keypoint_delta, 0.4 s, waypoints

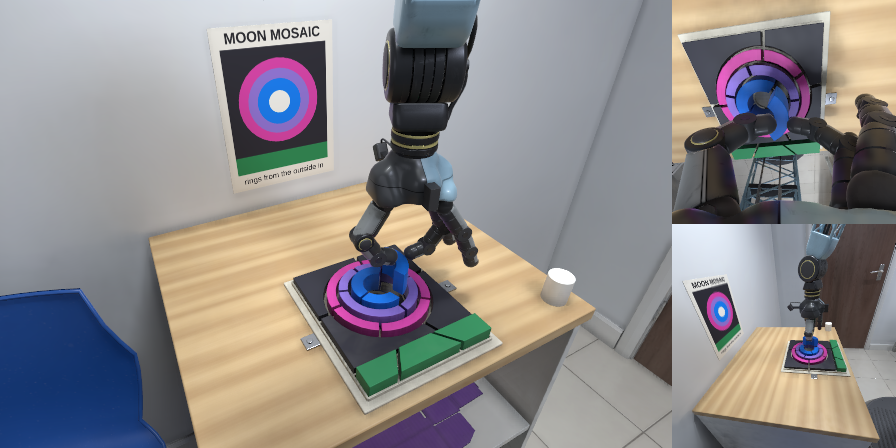R 97 382 489, 0 100 0, 95 0 30, 12, tips 0 -22 158, 30 100 174, 0 14 160, -30 101 174. Base. Camera 470, 0 55 84, 100 1 0

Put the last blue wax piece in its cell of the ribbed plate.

R500524504511500498488500491t500503498i500500500m500495498r500501500 B500500500
